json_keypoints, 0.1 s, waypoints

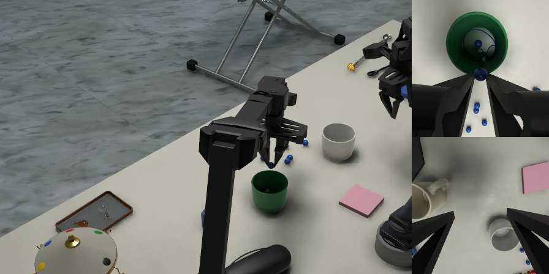R 193 -217 171, -4 1 -100, -4 100 1, 66. L 314 82 97, -3 2 -100, 88 47 -2, 15. Camera -512 868 1047, 64 -47 -61, -62 -79 -5
{"right": {"points": [198.0, -218.7, 290.9, 194.7, -260.3, 170.5, 191.6, -174.4, 171.6]}, "left": {"points": [317.6, 79.7, 217.0, 329.3, 89.9, 96.7, 298.9, 73.7, 97.4]}}

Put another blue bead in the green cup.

{"right": {"points": [198.1, -218.4, 290.7, 195.1, -260.1, 170.3, 191.4, -174.2, 171.3]}, "left": {"points": [297.4, 105.2, 180.3, 305.7, 111.6, 60.1, 283.2, 99.8, 60.6]}}
